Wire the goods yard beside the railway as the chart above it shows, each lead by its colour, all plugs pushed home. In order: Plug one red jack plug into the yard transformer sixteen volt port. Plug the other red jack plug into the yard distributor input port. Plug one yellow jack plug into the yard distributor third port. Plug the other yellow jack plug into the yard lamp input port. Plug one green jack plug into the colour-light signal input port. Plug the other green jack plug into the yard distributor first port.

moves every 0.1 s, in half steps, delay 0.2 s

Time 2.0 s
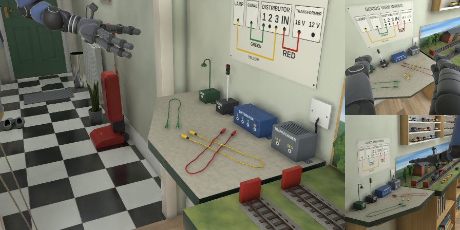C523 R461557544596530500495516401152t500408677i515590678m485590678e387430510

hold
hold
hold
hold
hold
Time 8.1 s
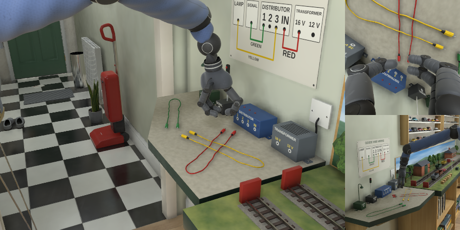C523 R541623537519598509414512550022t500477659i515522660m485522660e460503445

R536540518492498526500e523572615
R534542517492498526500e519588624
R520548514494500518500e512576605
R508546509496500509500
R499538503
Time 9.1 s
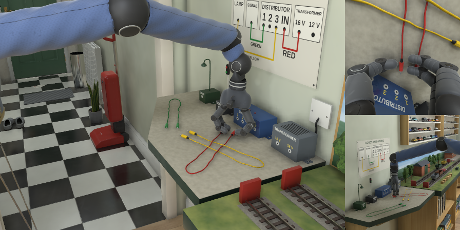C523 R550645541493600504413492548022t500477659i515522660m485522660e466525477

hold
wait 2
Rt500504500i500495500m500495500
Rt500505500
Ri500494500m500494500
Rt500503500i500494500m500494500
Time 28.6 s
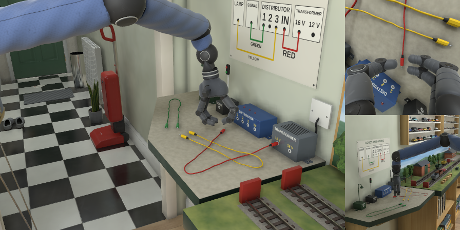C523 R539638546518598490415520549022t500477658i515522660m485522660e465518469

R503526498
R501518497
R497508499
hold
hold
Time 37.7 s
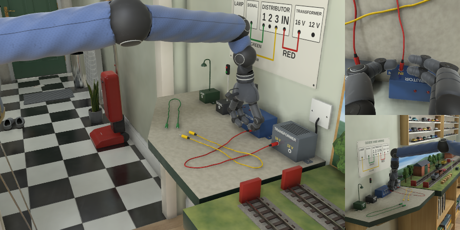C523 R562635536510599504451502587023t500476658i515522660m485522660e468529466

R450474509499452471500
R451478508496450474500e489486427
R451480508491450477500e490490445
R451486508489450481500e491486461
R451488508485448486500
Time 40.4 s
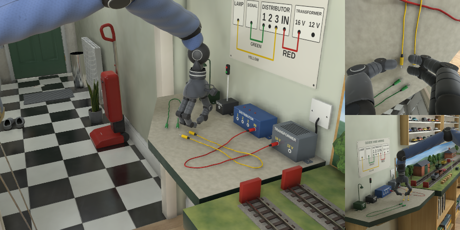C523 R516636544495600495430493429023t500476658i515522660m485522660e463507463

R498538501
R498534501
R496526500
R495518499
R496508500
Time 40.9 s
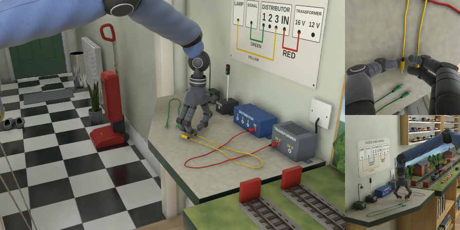C523 R516643544495600495430493429023t500476658i515522660m485522660e464512464

hold
hold
R498498501
hold
Rm500500501
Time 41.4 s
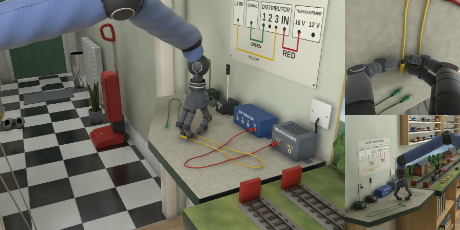C523 R516646544495600495429493429023t500476658i515522660m485522660e465514464

hold
hold
Rt500505500i500495500m500495500
hold
Ri500495500m500495500
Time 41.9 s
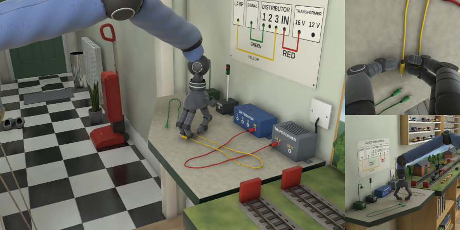C523 R516646544495600495429493430023t500476658i515522660m485521660e465514464

Rt500503500i500495500m500495500
Rt500503500i500495500m500495500
Rt500503500i500495500m500495500
Rt500504500i500495500m500495500
Rt500504500i500495500m500496500
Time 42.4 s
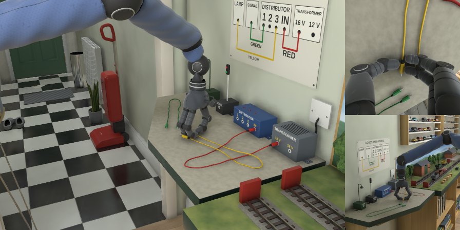C523 R516646544495600495429493430009t500482659i515514660m485514660e465514464

Rt500499500i500499500m500500501
Rt500504497i500497498m500497498
Ri500496498m500496498
Rt500504498i500497498
Rt500504498
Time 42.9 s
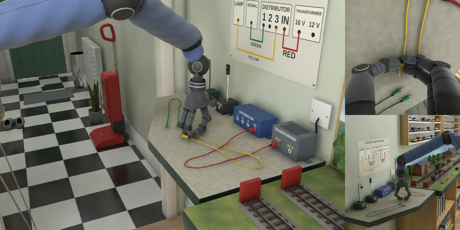C523 R516646544495600495429493430003t500485659i515510660m485511660e465514464

Rt500505498
Ri500497498m500495498
R498490501499502498500
R498476501t500506497i500496498
R504462502505508492500
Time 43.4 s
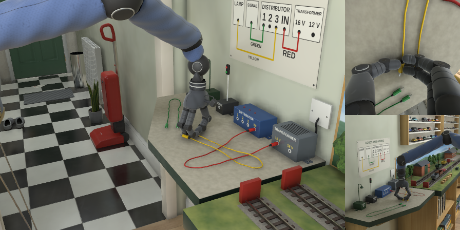C523 R516646544494600495429493430002t500485659i515509660m485511660e465514464

R510456501510520482500t500507496i500495498m500493497
R513458499513532476500e495484438
R516462500517538471500t500508495i500495497m500492496
R519466500521542469500t500509495i500494497
R521474499525544471500m500491496
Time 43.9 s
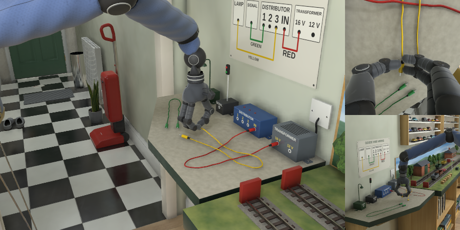C523 R518638543503600499422502438002t500485659i515508660m485511660e463509455

R523476500525544476500i500494496
R526480501526546482500t500510494i500493496m500490495
R529484501526550489500t500511494e501524467
R531488500525550494500i500492496m500489495
R531492500523550500500t500512493i500493496m500489494
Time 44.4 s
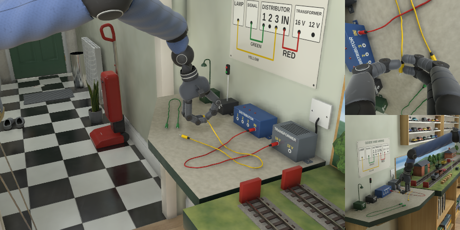C523 R526630543532594513408534482001t500486659i515508660m485511661e462511437

R532498499521552504500i500492496m500488494
R533500501517552509500t500513492i500492495m500487493
R534504503514552512500
R534508503509554515500t500514491i500491494e513524548
R533510504503554517500
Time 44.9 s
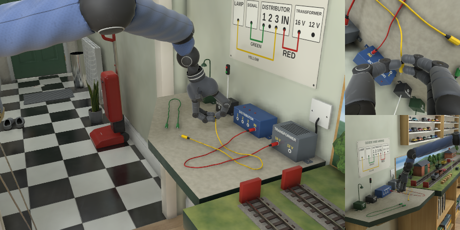C523 R535629543538591515410533529001t500486659i515506660m485511661e463518435

R531514505495552519500
R531520505489550521500e513526618
R534524505486548520500e505512640
R536524509486544515500e496504656
R535516512487534510500e491516641
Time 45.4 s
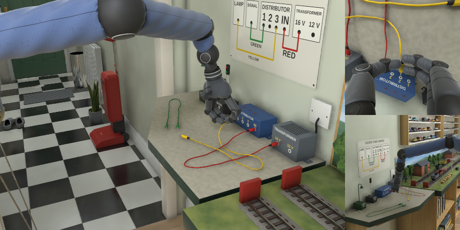C523 R545634543524597500435517574000t500486659i515506659m485512661e467523455

R532510514493518504500e493526605
R523508512e496526563
R510502505499500498500e499522533
Re499514514
hold
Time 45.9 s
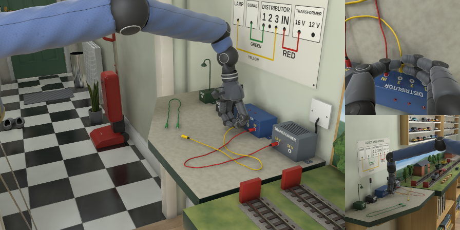C523 R554640545512598488454517587000t500486659i515506659m485512661e466526482

R497496502499500498500
hold
hold
Rt500513492i500492495
Rt500511494i500494497m500489495
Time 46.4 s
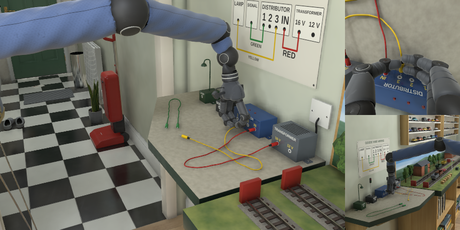C523 R554640545513598487454518587000t500486659i515506659m485512661e466526483

hold
hold
R503500501502502499500t500511493m500489494
R510502501501502497500
R511502503501502497500
R509498507
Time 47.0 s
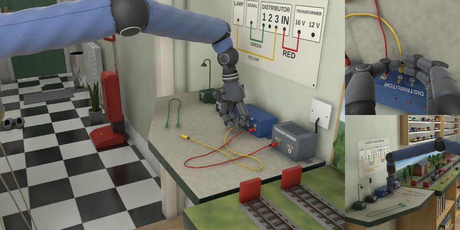C523 R555640545514598488455517587000t500486660i515506660m485512662e466526483

R506496506
R507496508
R511498507t500512493i500492495m500487494
R514500508t500514491i500491494m500486492
R514498508t500515490i500490493
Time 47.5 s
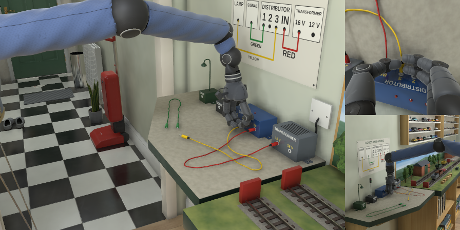C523 R558641546514598488455517588001t500486660i515507660m485512662e466528486

R514496508m500485492
R514498508
R514498508
R514498508
hold
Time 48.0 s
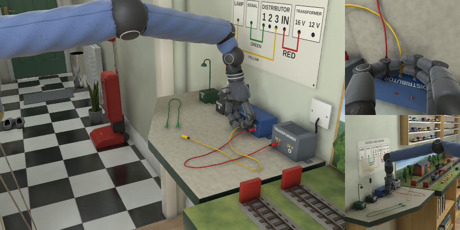C523 R560641547514598488455517588001t500486660i515507660m485512662e465531491

hold
R508498505t500513492i500492495m500487493
R501498502t500504496i500501497m500496496
R500498500t500494500i500510499m500506498
R498498501t500491499i500514500m500510499
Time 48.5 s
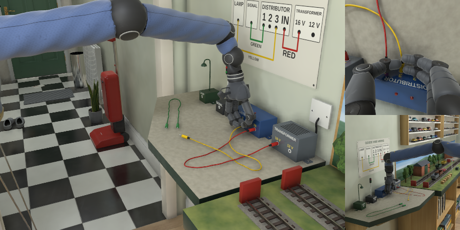C523 R560641547515598488456518588001t500486660i515507660m485512661e465531491

R497494502t500489501i500513501m500510500
Rt500494500i500510502
Rt500498500i500504501m500502500
Ri500501500
Rt500501500
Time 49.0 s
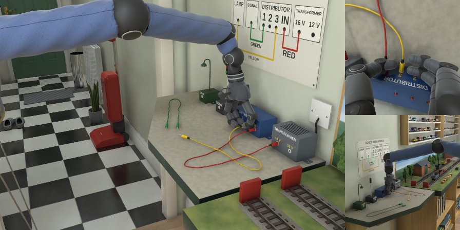C523 R561641547515598488455518588023t500476659i515522660m485522660e465530490

hold
hold
hold
R486482499
R476466498500496500500
R467456492504484495500
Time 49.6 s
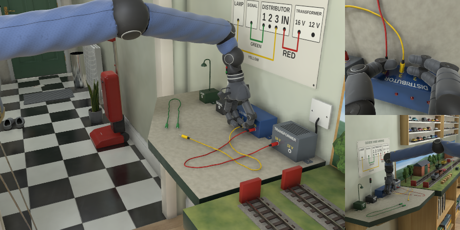C523 R560641547515598488455518588022t500477659i515522660m485522660e465530489

R458460488508472490500
R454462486511460487500e501450373
R451468488511452484500e496454377
R451472488509450483500
R449476489506448482500
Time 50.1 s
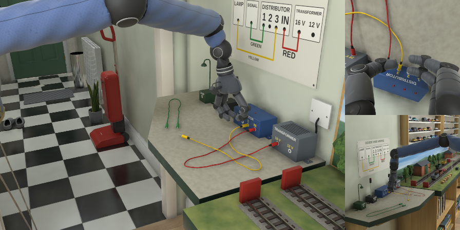C523 R552631545523597496440518578022t500477659i515522660m485522660e465517467

R450482490500448484500
R451486488495448484500
R451488488490448487500e486474453
R450492486485448490500
R449494489481448492500
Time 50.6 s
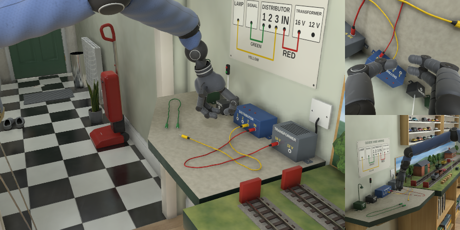C523 R539626542537592512415529543022t500477659i515522660m485522660e461507441

R451498488481450495500
R451502488480450498500e496504474
R451504488481450500500e500514472
R452508487482450501500
R454510490481450504500
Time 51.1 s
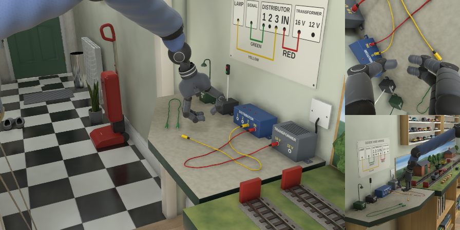C523 R526625539537592515408539493022t500477659i515522660m485522660e458501434

R453516491482448509500
R454522490487450513500
R458524488489452513500
R462524490489454513500e502502503
R472522496493466511500e503504510
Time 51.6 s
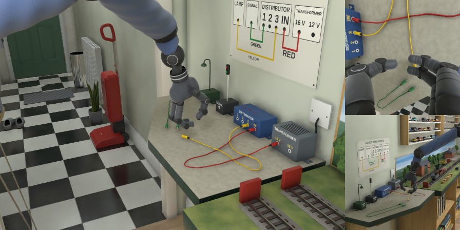C523 R514630536525596516421530446022t500477659i515522660m485522660e456500430

R481520500497480507500e506512506
R491512501499490503500
hold
hold
hold
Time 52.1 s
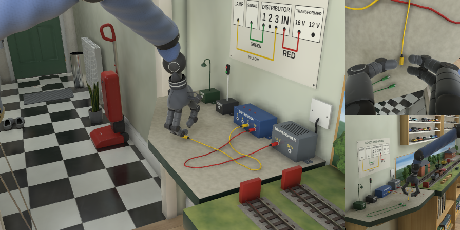C523 R507636534514598516438521425022t500477659i515522660m485522660e457500431

hold
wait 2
R500514504
R502528508e515542502
R503536510e519556500
R503534510e516550500
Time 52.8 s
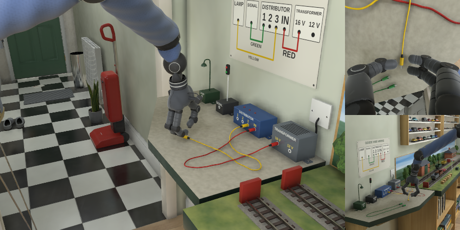C523 R508637534513598516438521425022t500477659i515522660m485522660e457501431

R501526506
R499516505
R498506504
hold
Ri500500501m500500501
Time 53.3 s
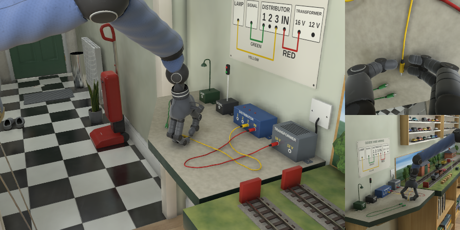C523 R509646536513598516437521425022t500477659i515522659m485522659e461511432

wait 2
Rt500505500i500496501m500496501
hold
Ri500495500m500495500
Rt500503500i500495500m500495500
Rt500503500i500495500m500495500
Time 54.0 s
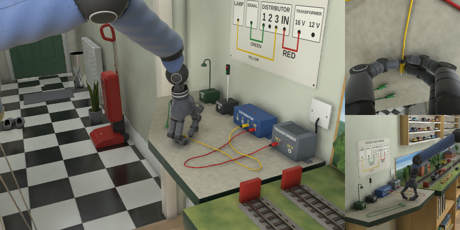C523 R509646536513598516437521425016t500481659i515519660m485519660e461511432

Rt500503500i500496501m500496501
Rt500504500i500495501m500496501
Rt500504500i500495500m500495500
Rt500499500i500495500m500499500
Rt500503498i500497498m500496498
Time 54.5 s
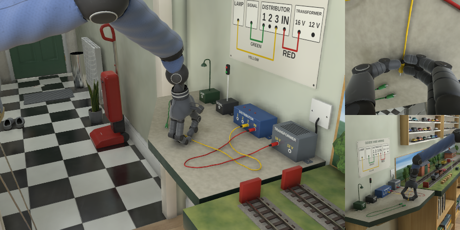C523 R509646536513598516437521425004t500485659i515511661m485512660e461511432

Rt500504497i500497498
hold
hold
R496482500t500505498m500496498
R494466501500502500500i500497498m500495498
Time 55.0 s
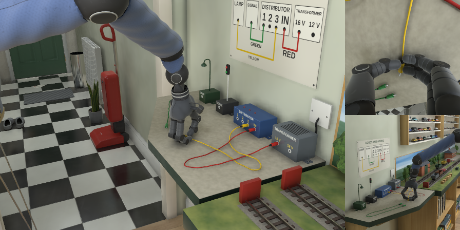C523 R509646536513598516437521425002t500485659i515509660m485511660e461511432

R493452516502512496500
R495444534504522495500t500506496i500496497m500494497
R496438551508532493500
R496438563511538491500t500507496m500493497
R496438570514542492500e501484537
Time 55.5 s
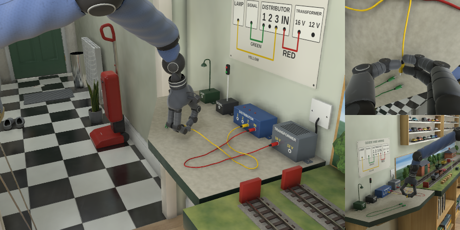C523 R509635541518597517430524433002t500486659i515509660m485511661e459507432

R499438575515546493500t500508495i500495497m500492496e501480548
R497446581516548495500
R498456583520548498500
R499466584522548501500t500509495i500494497m500491496
R499474584521548504500
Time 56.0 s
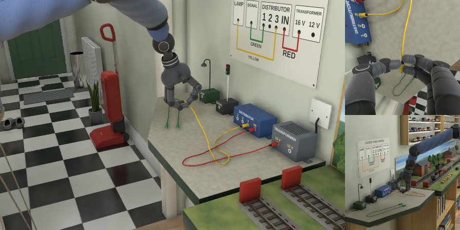C523 R509620560531593519411535472001t500486659i515508660m485511661e460502443

R499484584521548508500t500510494i500493496m500490495e510522564
R498492585522548510500
R499498584523546514500t500512493i500492495m500489494
R498506583522544517500
R501514579522542522500
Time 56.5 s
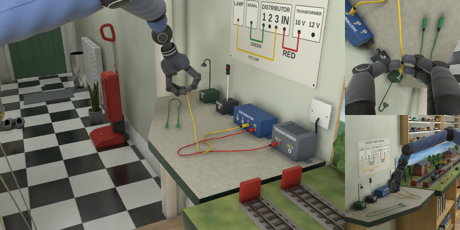C523 R510616583534591523407529521001t500486659i515508660m485511661e462506459

R500520577523540526500t500513492i500491495m500488493e512556547
R501526572523538530500
R502530569522536533500
R503538563520532537500
R502542562519530540500
